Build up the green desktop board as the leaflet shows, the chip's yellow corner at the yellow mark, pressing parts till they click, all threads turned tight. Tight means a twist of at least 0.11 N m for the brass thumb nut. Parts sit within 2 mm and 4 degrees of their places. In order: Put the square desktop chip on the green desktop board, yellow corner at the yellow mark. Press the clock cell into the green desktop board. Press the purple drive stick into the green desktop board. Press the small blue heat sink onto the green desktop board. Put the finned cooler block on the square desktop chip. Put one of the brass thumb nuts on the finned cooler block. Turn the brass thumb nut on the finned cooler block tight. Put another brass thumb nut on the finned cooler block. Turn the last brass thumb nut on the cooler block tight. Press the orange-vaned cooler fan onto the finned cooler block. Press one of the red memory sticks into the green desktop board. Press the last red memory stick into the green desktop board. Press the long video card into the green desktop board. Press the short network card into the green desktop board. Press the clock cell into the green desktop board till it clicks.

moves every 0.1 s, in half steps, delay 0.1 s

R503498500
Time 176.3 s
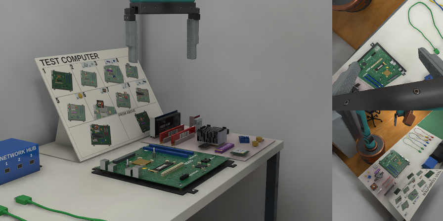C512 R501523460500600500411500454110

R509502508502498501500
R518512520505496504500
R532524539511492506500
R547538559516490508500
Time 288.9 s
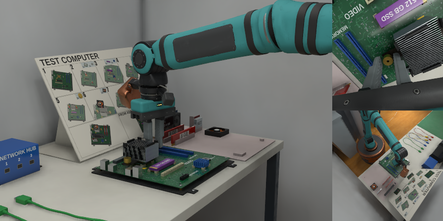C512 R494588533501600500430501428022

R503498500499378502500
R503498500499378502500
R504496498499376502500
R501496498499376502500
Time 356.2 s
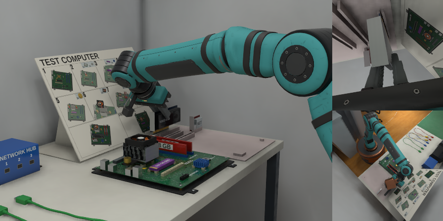C512 R501579595540569560416500555016

R510432412
R512440388
R512448378
R513458374
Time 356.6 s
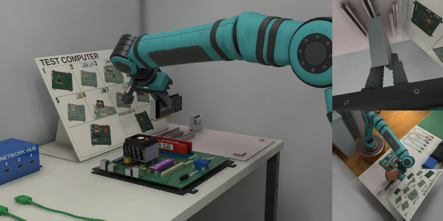C512 R502567581540568561416500555016

R515466372
R514472369
R513478368
R513484368
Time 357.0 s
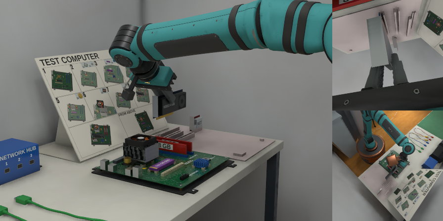C512 R504561558540568561416500555016

R514492366
R514502366
R514512366
R513530374
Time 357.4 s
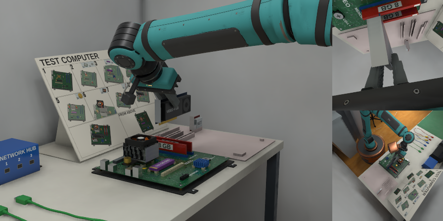C512 R507560534540568561416500555016

R513546381
R511566405
R508576431
R505570463
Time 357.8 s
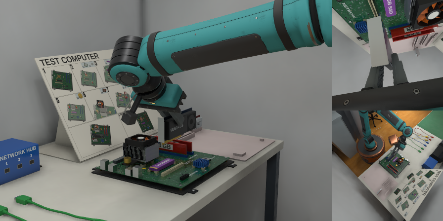C512 R509567513540568562416500555016

R503550484
R502524494
hold
hold
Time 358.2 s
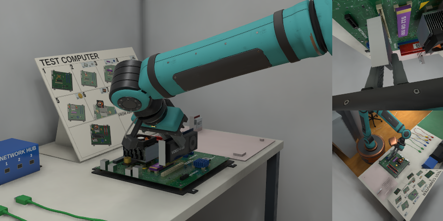C512 R509577509540568561416500555016

hold
R501508498500498500500
R500516497
R501520498
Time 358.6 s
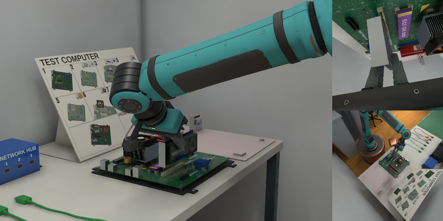C512 R509579508540569561416500554016

R501516498
R503514500
R503514500
R504516501
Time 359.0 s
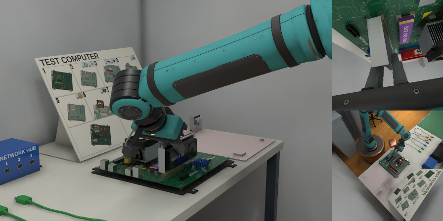C512 R509581508540568561416500554016

R504518501
hold
hold
R503512500
R503506500
R501500498
R501494498
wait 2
R503494497500500500510
hold
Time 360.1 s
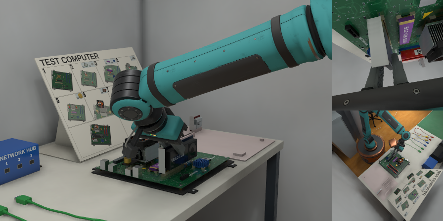C512 R509582508540568561416500554016

hold
hold
R503494500
R503478500
